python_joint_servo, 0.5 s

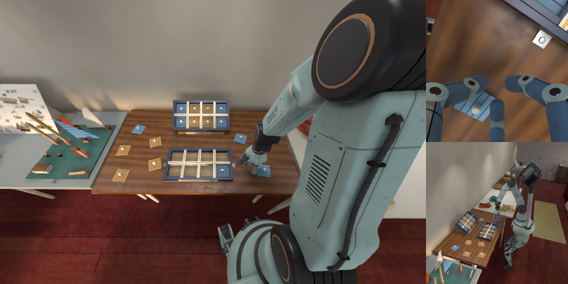R joints 11 17 137 7 18 -4, 300 -62 74, 0 1 -100, 97 -25 -1, 24, tips 0 -20 146, 16 10 146, -18 11 146. Torso joints 274. Base. Camera 43 193 713, 56 -14 -82, -24 -97 0
arm.servo_j([0.200, 0.297, 2.396, 0.127, 0.319, -0.066])
arm.gripper.move(0.024)
arm.move_thumb(0.000, -0.020, 0.146)
arm.move_index(0.016, 0.010, 0.146)
arm.move_middle(-0.018, 0.011, 0.146)
torso.move(0.274)
base.move(0.000, 0.000, 0.000)

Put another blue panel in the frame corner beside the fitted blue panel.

arm.servo_j([0.442, 0.353, 2.375, 0.193, 0.290, -0.534])
arm.gripper.move(0.027)
arm.move_thumb(0.000, -0.022, 0.147)
arm.move_index(0.018, 0.011, 0.146)
